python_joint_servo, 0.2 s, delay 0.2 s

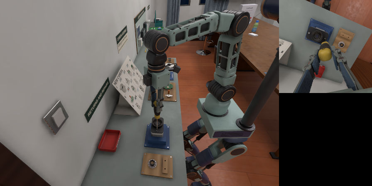R joints -14 6 13 90 -1 84 -2, 406 187 295, 0 1 -100, -49 87 1, 31. Torso joints 306. Base. Camera 438 657 731, 7 -79 -61, -100 -3 -7
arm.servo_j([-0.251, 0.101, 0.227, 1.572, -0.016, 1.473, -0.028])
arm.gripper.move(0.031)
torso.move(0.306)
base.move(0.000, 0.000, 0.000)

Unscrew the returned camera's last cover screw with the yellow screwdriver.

arm.servo_j([-0.206, 0.101, 0.279, 1.579, -0.017, 1.474, -0.963])
arm.gripper.move(0.000)
